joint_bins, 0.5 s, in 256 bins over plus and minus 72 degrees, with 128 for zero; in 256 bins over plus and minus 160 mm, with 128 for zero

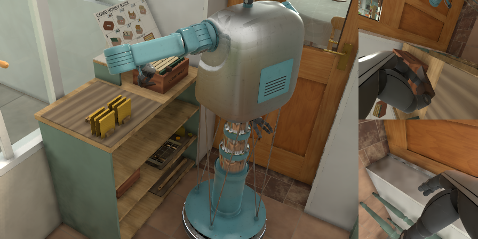R joints 31 13 -122 46 -110 76 -67, 60 -292 611, -85 -6 -52, 23 -93 -27, 96, tips 15 -12 123, 21 106 124, 4 106 125. L joints 53 90 -77 132 -101 30 129, 349 300 977, 39 12 -91, -15 99 7, 9, tips 15 -30 124, 16 -64 125, 6 -45 63. Torso joints 387. Base. Camera -937 1025 1822, 66 -48 -58, -57 -82 3

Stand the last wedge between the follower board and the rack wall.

128 128 128 128 128 128 128 255 128 128 128 128 128 128 128 128 128 149 89 120 135 84 174 156 0 128 128 128 128 128 128 128 128 128 128 128 128 128
